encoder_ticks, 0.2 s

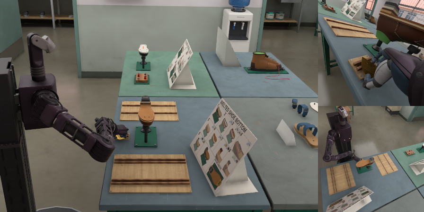R joints 58 41 -89 127 14 -58 88, 424 22 10, 8 39 -92, 94 29 20, 23, tips 13 15 91, 14 63 92, 5 38 54, -8 35 48, -18 34 44. Torso joints 599. Base. Camera 137 -1671 970, 26 87 -41, 96 -27 2
2708,2515,1034,3499,2203,1391,3055,23,13,15,91,14,63,92,5,38,54,-8,35,48,-18,34,44,599,0,0,2048

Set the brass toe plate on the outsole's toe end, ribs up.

2755,2516,1038,3523,2258,1365,3022,7,13,19,89,15,58,90,5,37,54,-8,34,49,-18,34,43,599,0,0,2048
